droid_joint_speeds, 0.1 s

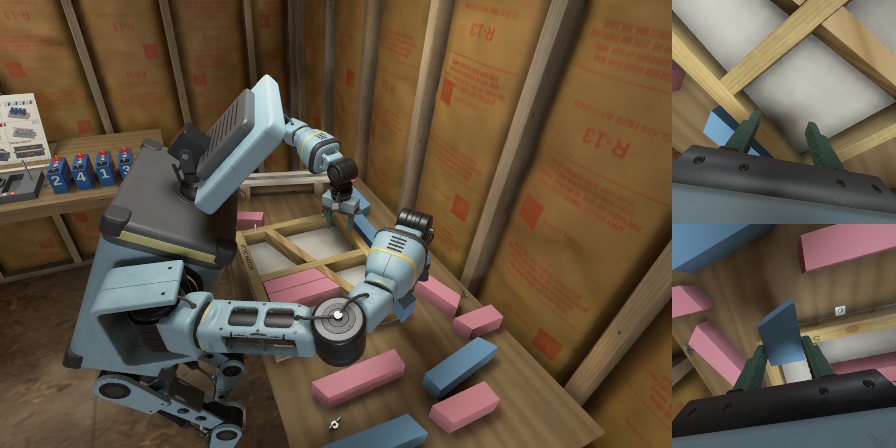R joints 120 22 -82 74 90 -100 -52, 593 -129 139, 0 0 -100, -97 -25 0, 49. L joints 140 42 -113 106 104 -78 114, 495 209 100, 0 0 -100, -81 58 0, 63. Torso joints 400. Base. Camera 284 -762 843, 16 79 -59, 98 -17 4

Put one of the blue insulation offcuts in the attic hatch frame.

[-0.03, -0.21, 0.07, -0.07, -0.05, -0.04, 1.86, 0.58, -0.08, 0.33, -0.02, -0.61, -0.01, -0.15, 0.00, 0.43, -0.002, 0.000, 0.000, 0.00]
